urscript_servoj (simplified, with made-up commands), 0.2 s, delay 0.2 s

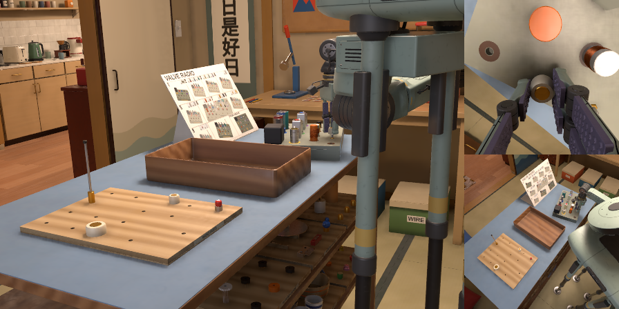R joints 100 100 -78 118 -76 96 -48, 548 -261 86, 0 0 -100, 93 -37 0, 24. Torso joints 619. Base. Camera -558 1004 439, 77 -59 -25, -62 -78 -4
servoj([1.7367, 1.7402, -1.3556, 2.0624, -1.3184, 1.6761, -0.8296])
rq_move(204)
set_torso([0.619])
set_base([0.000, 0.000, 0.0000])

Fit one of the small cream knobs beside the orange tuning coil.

servoj([1.7380, 1.7192, -1.3911, 2.0764, -1.3525, 1.6529, -0.8256])
rq_move(255)
